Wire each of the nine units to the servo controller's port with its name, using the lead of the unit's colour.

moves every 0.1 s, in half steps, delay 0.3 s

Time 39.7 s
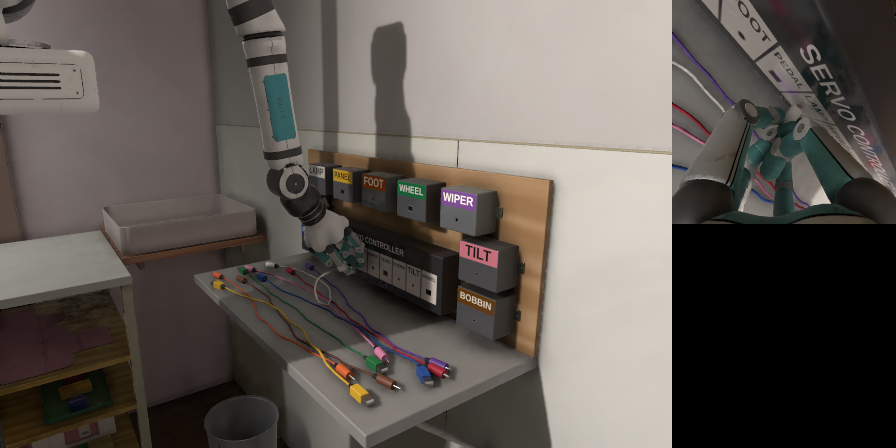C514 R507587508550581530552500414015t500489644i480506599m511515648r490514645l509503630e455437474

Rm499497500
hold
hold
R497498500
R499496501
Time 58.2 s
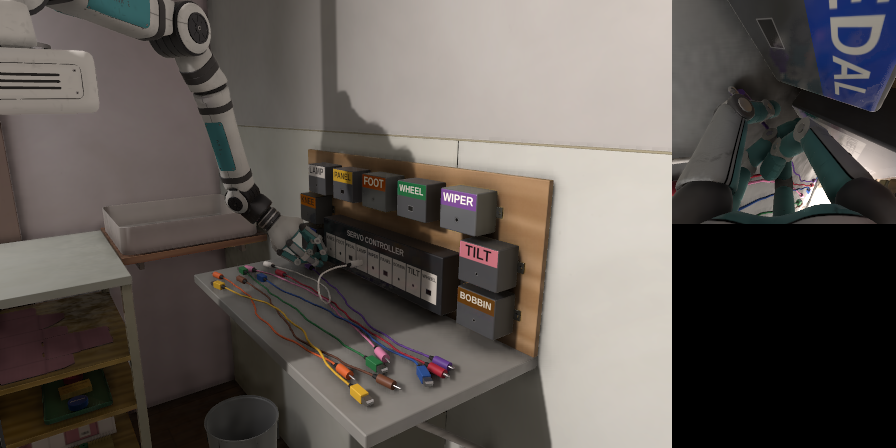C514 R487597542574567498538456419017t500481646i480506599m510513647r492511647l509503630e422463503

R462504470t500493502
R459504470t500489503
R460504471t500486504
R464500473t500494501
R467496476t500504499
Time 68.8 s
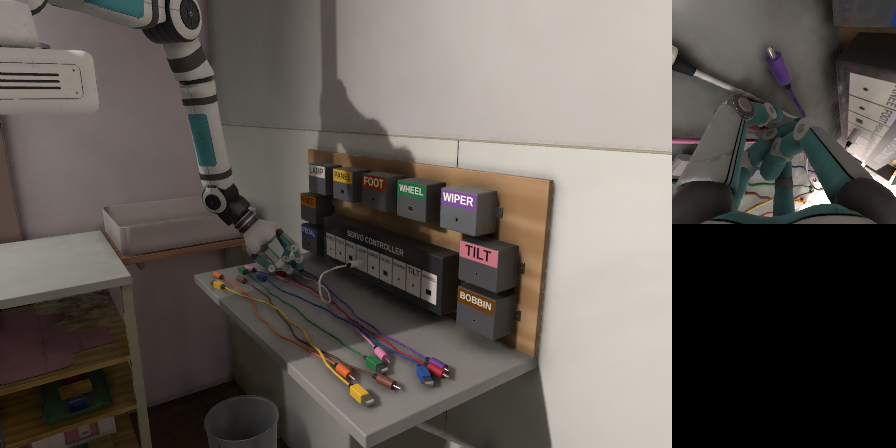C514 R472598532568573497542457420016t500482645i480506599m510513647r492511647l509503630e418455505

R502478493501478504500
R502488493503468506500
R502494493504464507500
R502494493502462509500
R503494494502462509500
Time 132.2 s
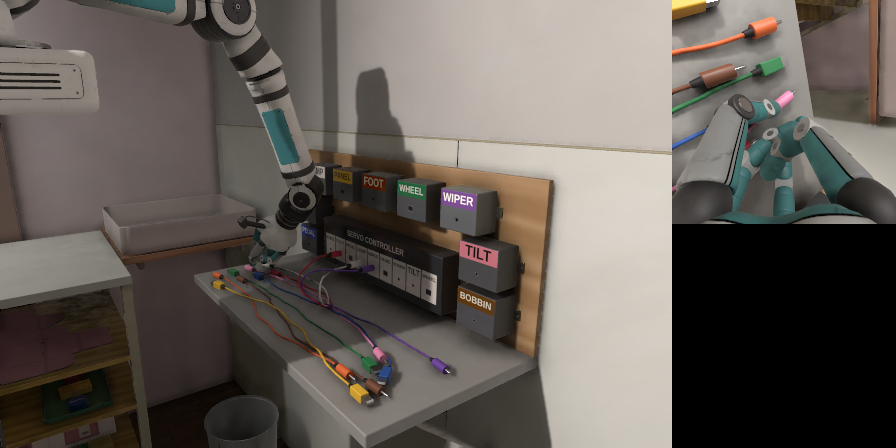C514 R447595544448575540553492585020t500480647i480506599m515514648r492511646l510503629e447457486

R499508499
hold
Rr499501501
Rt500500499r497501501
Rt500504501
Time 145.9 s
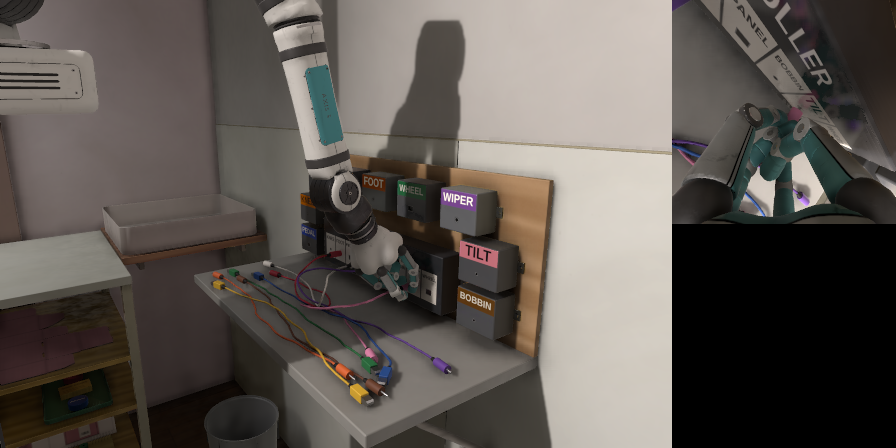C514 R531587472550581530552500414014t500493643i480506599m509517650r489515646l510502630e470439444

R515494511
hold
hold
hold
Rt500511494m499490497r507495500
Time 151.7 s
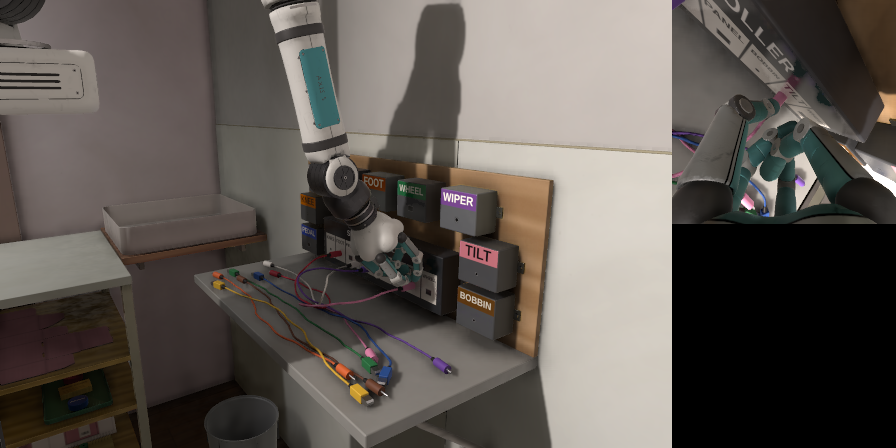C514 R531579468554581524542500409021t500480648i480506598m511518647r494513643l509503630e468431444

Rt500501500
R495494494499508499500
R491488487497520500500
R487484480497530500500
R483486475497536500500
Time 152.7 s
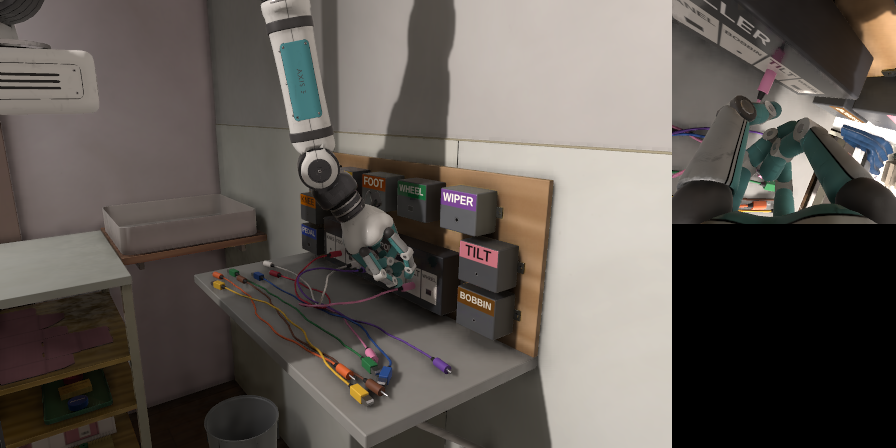C514 R528576461558581504512497401023t500482647i480506598m512517647r488516646l509503630e465427450

R484494471496540498500
R486494470497538497500
R486496470497538500500
R486496470497540500500
R486498470497540500500
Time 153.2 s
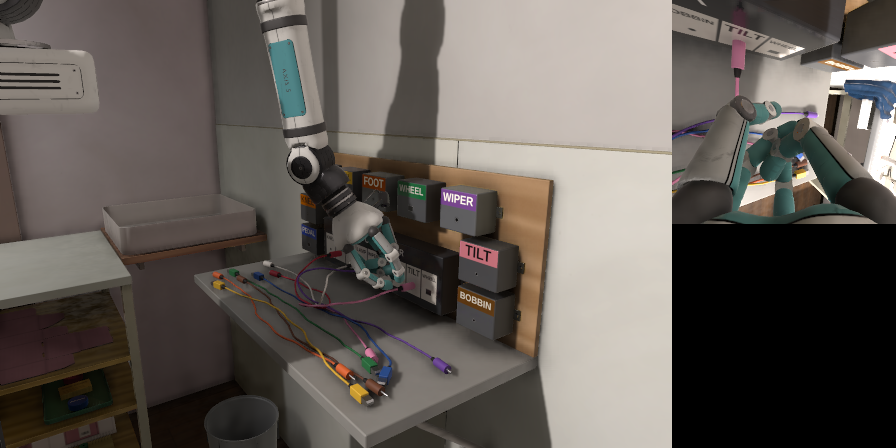C514 R524575454557581484479495402023t500482647i480506598m512517647r488516646l509503630e463426454

R486498470497538500500
R486498470496538498500
R486500470496540498500
R486502470497540500500
R487504468497538500500
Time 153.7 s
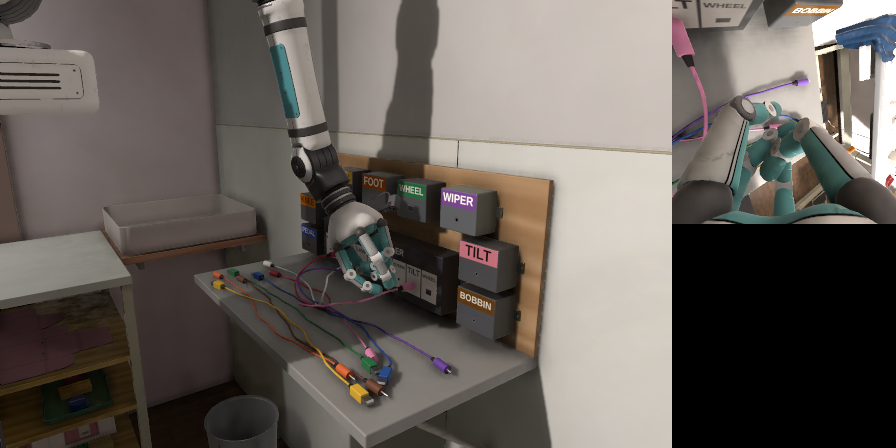C514 R520574445546580461443493418023t500482647i480506598m512517647r488516646l509503630e462428457

R487506468497538500500
R489508470497538500500
R488510473496538498500
R488514473497538497500
R488518473499538499500
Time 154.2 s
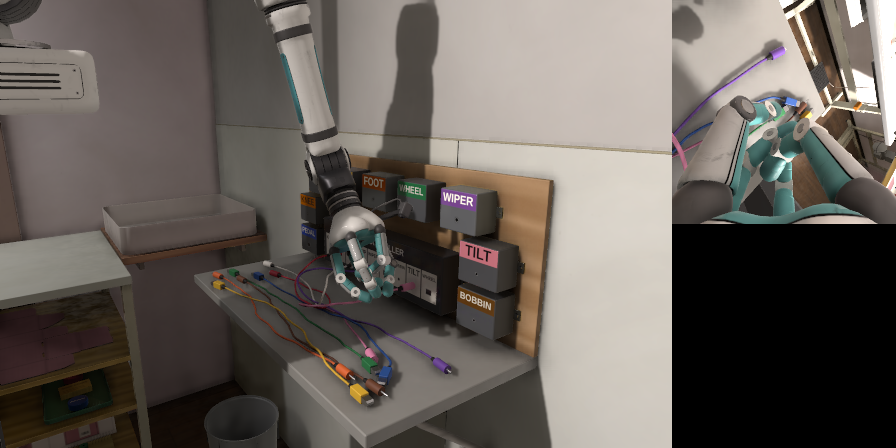C514 R516576436529578445418491444023t500482647i480506598m512517647r488516646l509503630e464432456

R490520474497538500500
R491524478497538500500
R494528484497538500500
R495530486497538500500
R496532487499532499500
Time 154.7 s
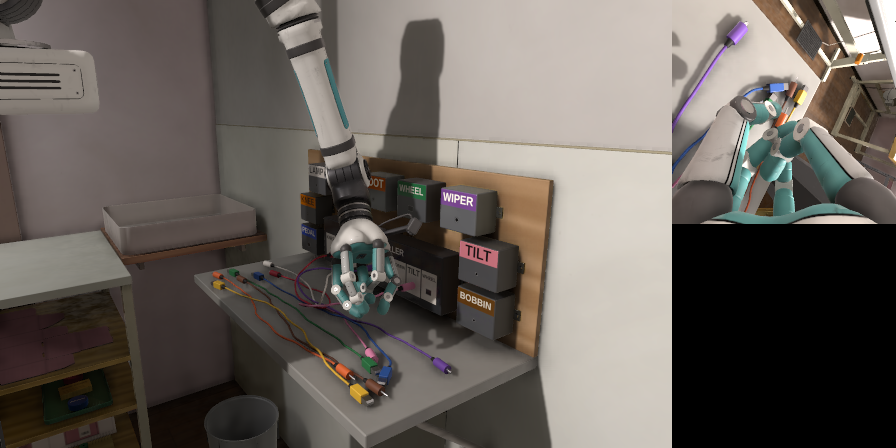C514 R513580430511576436404491473023t500482647i480506598m512517647r488516646l509503630e466439454

R498532491499522499500
R499528496499512499500
R500522497
R501512499
R500504500500500500500
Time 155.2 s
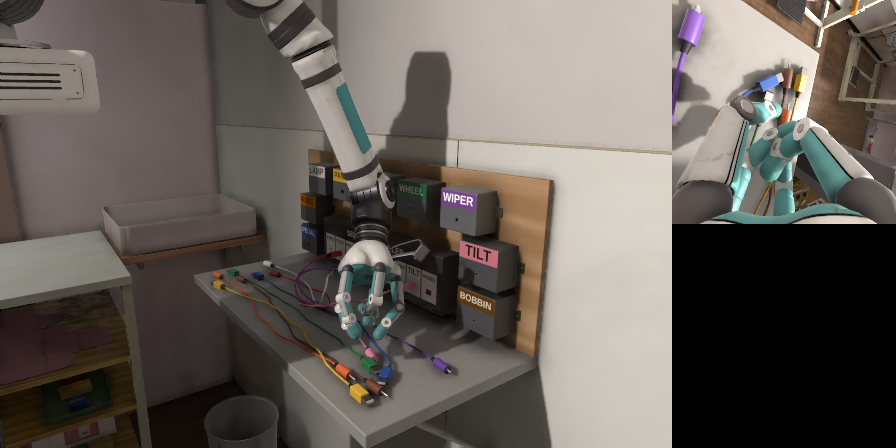C514 R511589427490575434401491505023t500482647i480506598m512517647r488516646l509503630e469455451

hold
hold
Rt500498499m498496500r502497500
Rr504495500
Rt500498500m498497500
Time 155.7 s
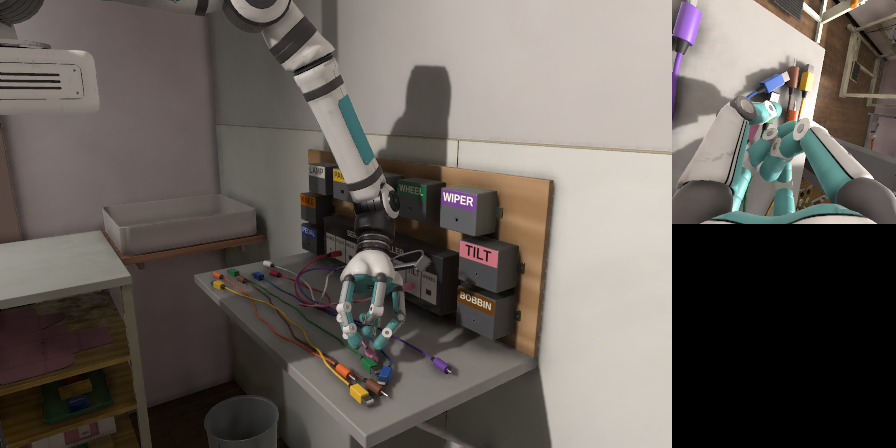C514 R512592427489575434401491506023t500482647i480506598m512517647r488516646l509503630e469457451

hold
hold
hold
hold
hold
hold
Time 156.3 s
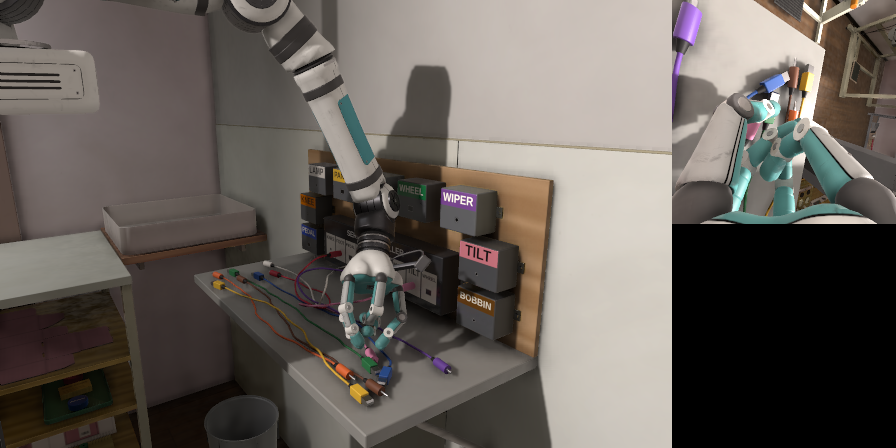C514 R512592427490575434401491506018t500479647i480506598m510513647r492511646l509503630e469457451

R512502492510502493500
R525506486519504485500
R530512483522504483500
R528518486522504483500
R517522489515502487500
R507520493507500493500
R496512496503500497500
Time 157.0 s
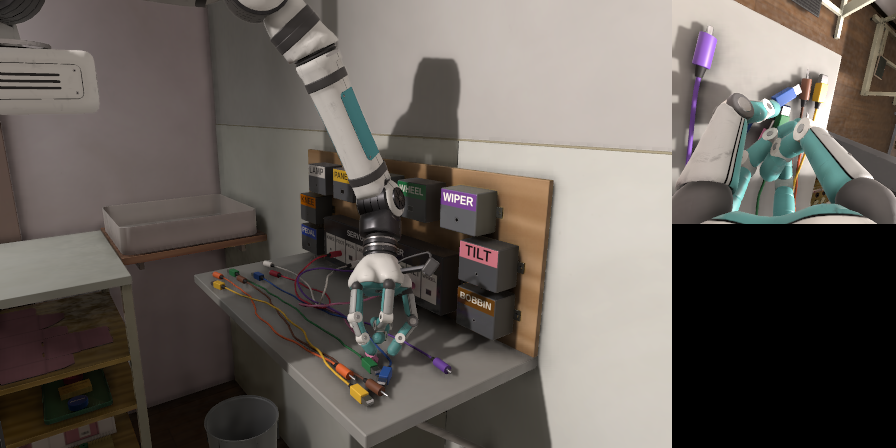C514 R517594424496583445400500508018t500479647i480506598m510513647r492511646l509503630e470454447

R485504492
R479500489r495503503
R479500489r493504504
R482500489r492506504
R483500491r492508504
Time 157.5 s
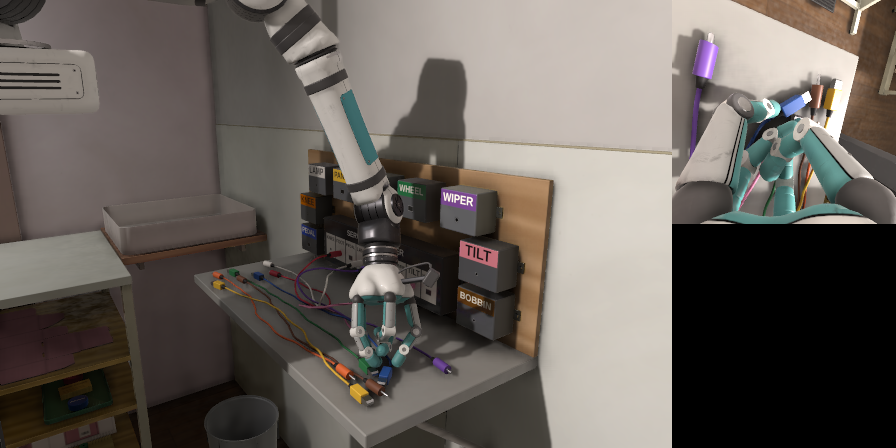C514 R517598423500586449400505509016t500479647i480506598m510513647r494510645l509503630e471454443

Rt500501499r496506502
Rt500503498r502501499
Rt500501499r507498497
Rt500499500r510495495
Rt500499501r505496498
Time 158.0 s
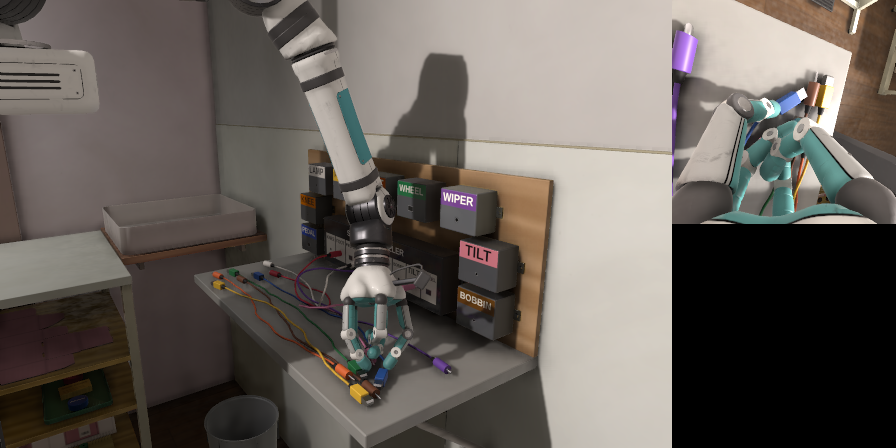C514 R514598421500586449400505509021t500480646i480506598m510513647r487515649l509503630e471452443

R497492500t500499501r500498500
R497478503497500503500r497500501
R494468508491500508500
R489470518482498516500
R488478525478498517500
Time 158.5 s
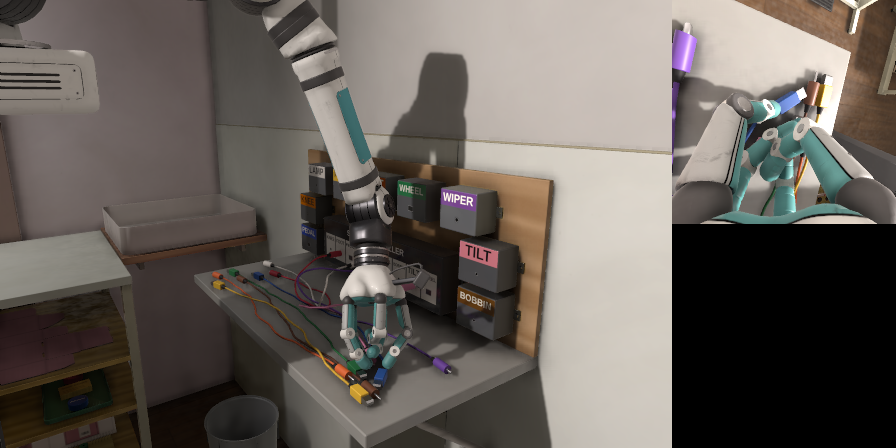C514 R514597421499586449400504509017t500480646i480506598m510513647r494511646l509503630e471452443

R486490523479500516500
R488498516487500512500
R493500507
hold
R497498497500500500500
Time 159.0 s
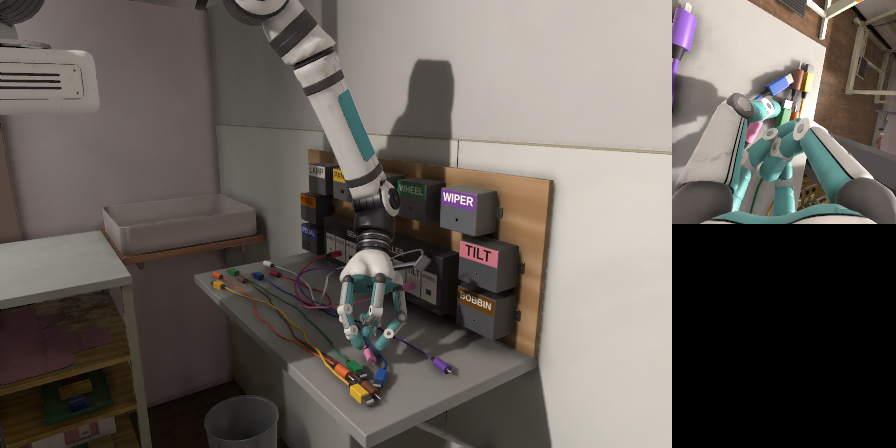C514 R511592426488576436401491508018t500479647i480506598m510513647r492511646l509503630e469456450

hold
hold
R505502487
R512508475
R518514467499500499500
R520520466
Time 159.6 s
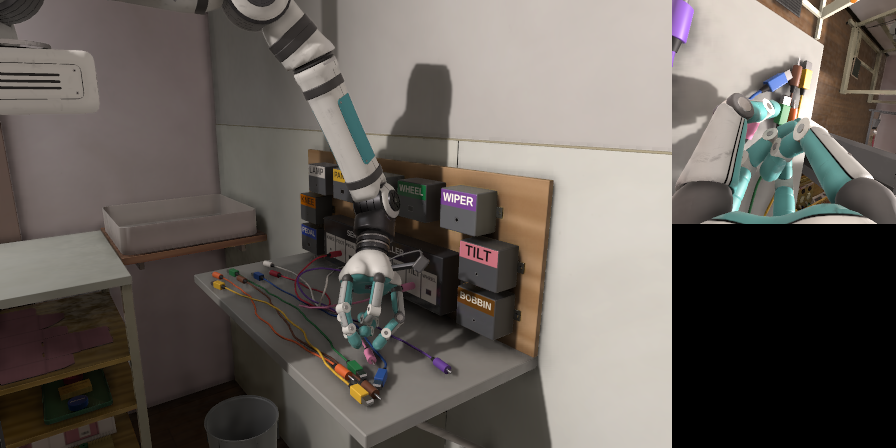C514 R511592426488575435401491508018t500479647i480506598m510513647r492511646l509503630e469457450

R517522471
R509522481
R503520489500500497500
R500516494
Rr500500501
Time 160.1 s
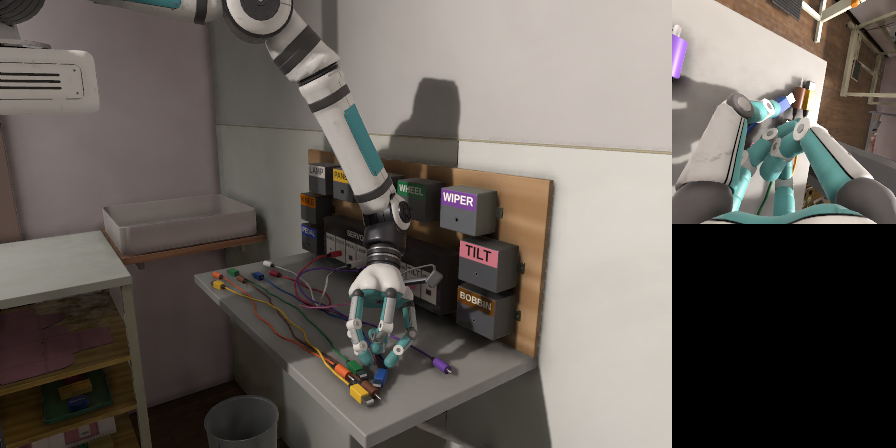C514 R516597419488575435401491508018t500479647i480506598m510513647r492511646l509503630e470464445

hold
Rr498501502
Rr497502502
Rt500504501r497502501
Rt500506500r503495498
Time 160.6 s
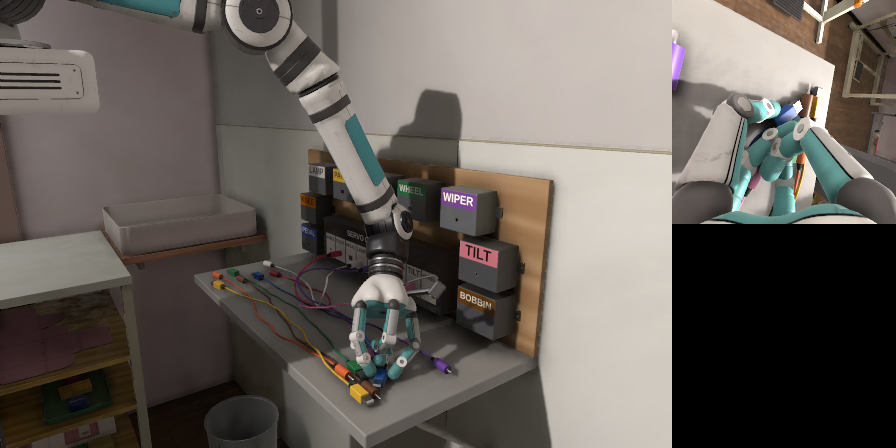C514 R516600418489575435401492508017t500479647i480506598m510513647r493511646l509503630e470466445

Rt500506500r504493495
R499500499t500508498
Rt500509498
Rt500510496
Rt500511495
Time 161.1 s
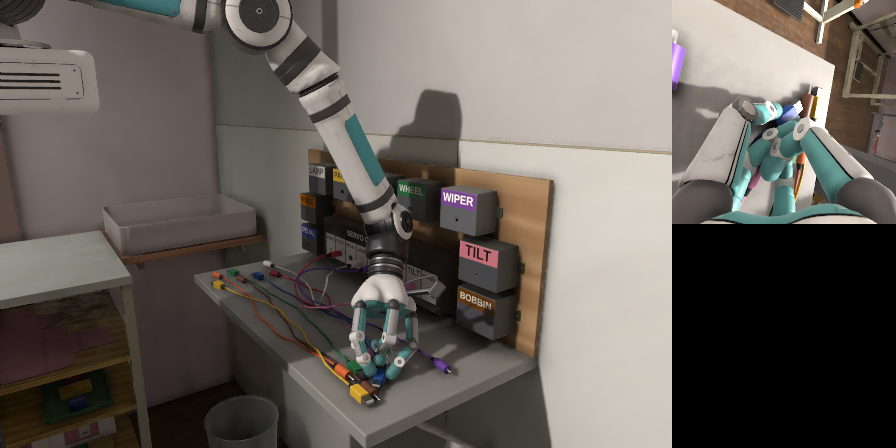C514 R516600418489575435401492508014t500483648i480506598m510513647r494509646l509503630e470467445

Rm499499500r503492496
Rm499498499
Rt500508496m498497499
hold
hold
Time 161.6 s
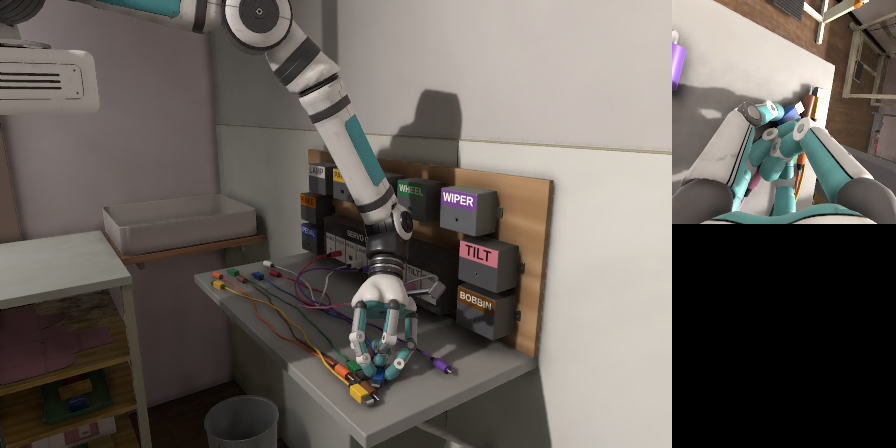C514 R516600418489575435401492508013t500486648i480506598m510514647r494511646l509503630e470467445

R499496499
R499494499
R499490499
R499488499
hold
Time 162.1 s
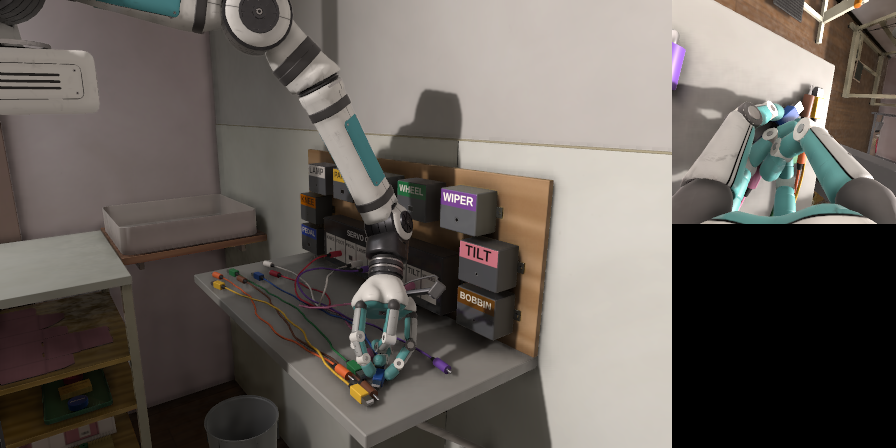C514 R516600418489575435401492508013t500486648i480506598m509514647r494511646l509503630e470466445

hold
hold
R492476497500496500500
R480454493500490500500
R468440494500480500500
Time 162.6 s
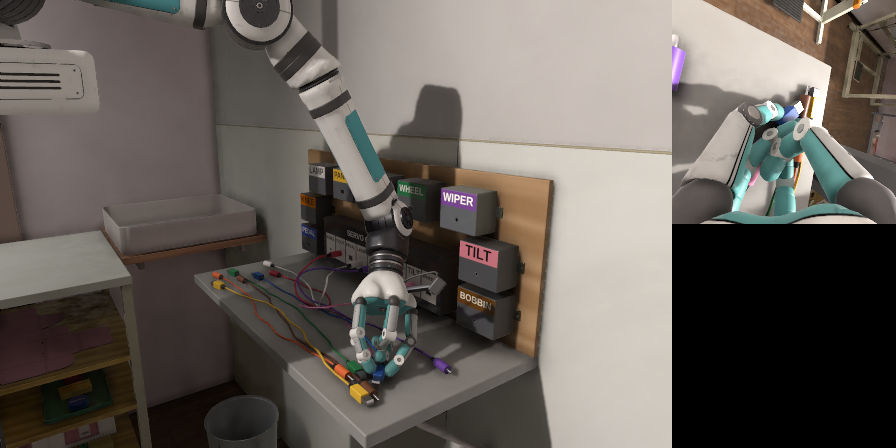C514 R516598418489575435401492508013t500486648i480506598m509514647r494511646l509503630e470465445

R453438496500470500500
R439444504500466500500
R425456509500464500500
R416472515500464500500
R414484519501464499500
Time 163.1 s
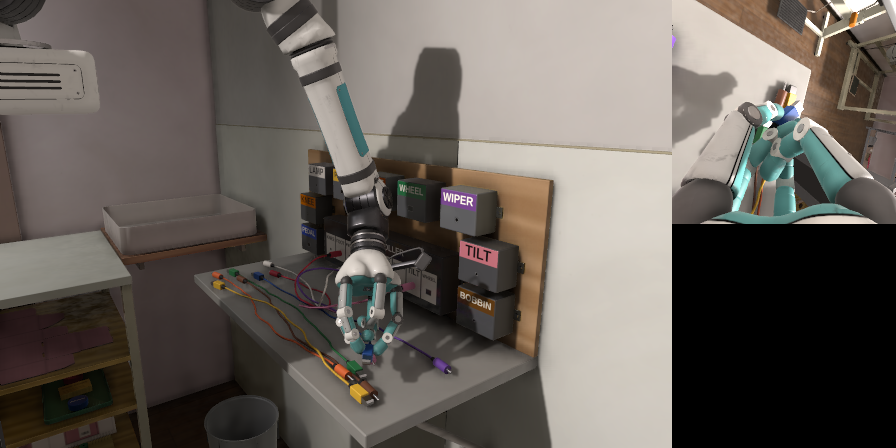C514 R509585417501575434401493490013t500486648i480506598m509514647r494511646l509503630e469442448

R418492526501464499500
R421496532499462499500
R423498540499462499500
R430496548500464500500
R435496554500464500500
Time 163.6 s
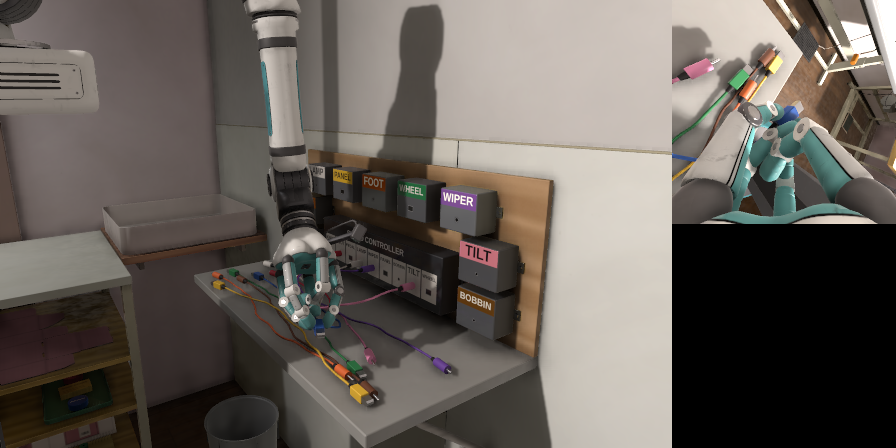C514 R488580423524575439410494457013t500486648i480506598m509514647r494511646l509503630e463431459

R438498557501464499500
R442498558501464499500
R445498561500464500500
R449498563500462500500
R452498566501462499500
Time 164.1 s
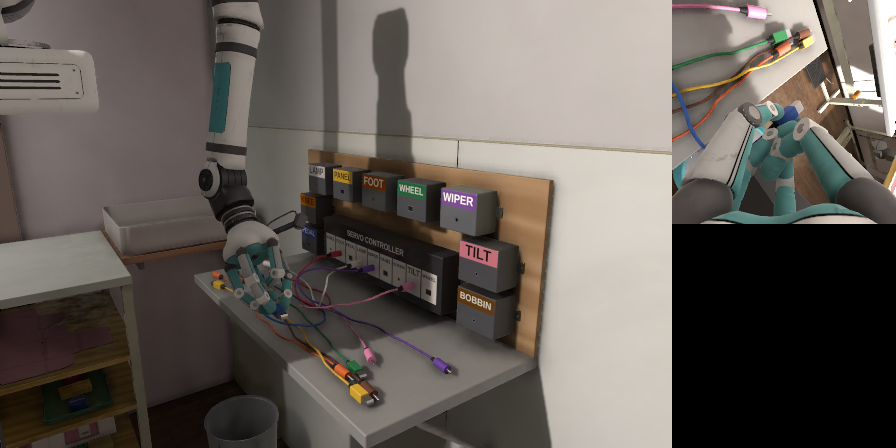C514 R472579437543575449428495431013t500486648i480506598m509514647r494511646l509503630e453431474

R455498566501464499500
R460498569500464500500
R467496571500462500500
R475496574501462499500
R485494576501464499500
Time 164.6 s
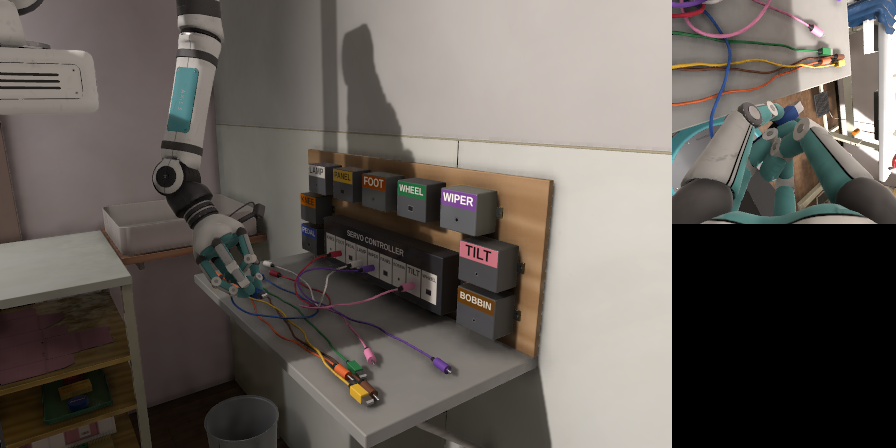C514 R458579458560574469459495409013t500486648i480506598m509514647r494511646l509503630e430433496

R499494576500464500500
R516494574500462500500
R534492569501462499500
R548490562503464500500
R559492552501464499500
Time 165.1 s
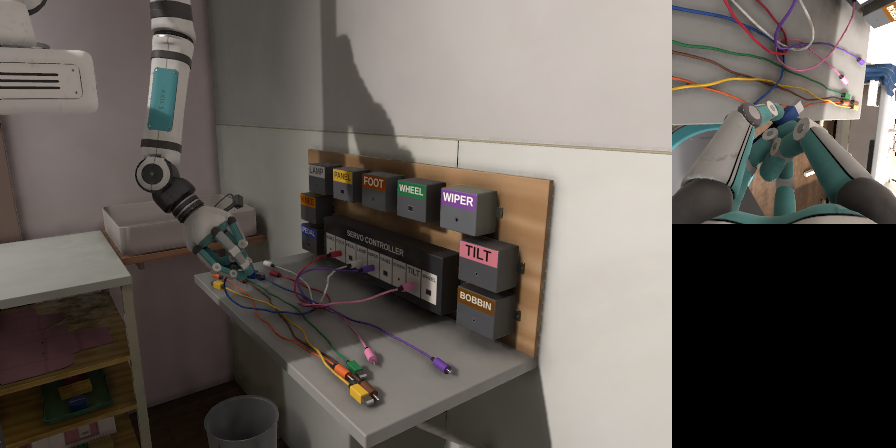C514 R455578479567573491492495400013t500486648i480506598m509514647r494511646l509503630e420432501

R564494547501462499500
R566498545501462499500
R570502544501462499500
R569508543501462499500
R566514540500464500500
